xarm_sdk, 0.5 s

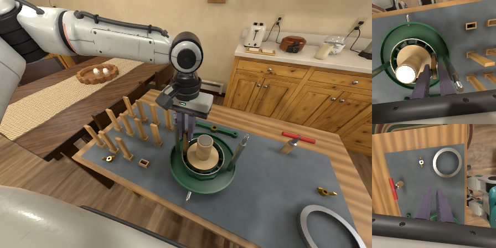R 380 -330 313, 0 0 -100, -93 36 0, 12. L 415 105 178, 1 0 -100, 10 99 0, 19. Base. Head 17 46. Camera 147 24 521, 67 21 -72, 29 -96 0
right.set_servo_cartesian([379.9, -329.8, 313.3, 179.8, 0.0, -110.8])
right.set_gripper_position(77)
left.set_servo_cartesian([414.9, 105.3, 177.7, 179.8, 0.5, 174.2])
left.set_gripper_position(126)
base.move(0.0, 0.0, 0.0)
head.move(17.1, 45.9)

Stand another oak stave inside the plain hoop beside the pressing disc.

right.set_servo_cartesian([379.7, -330.1, 313.2, 179.8, 0.0, -110.8])
left.set_servo_cartesian([414.7, 105.1, 220.4, 179.9, 0.3, 174.0])
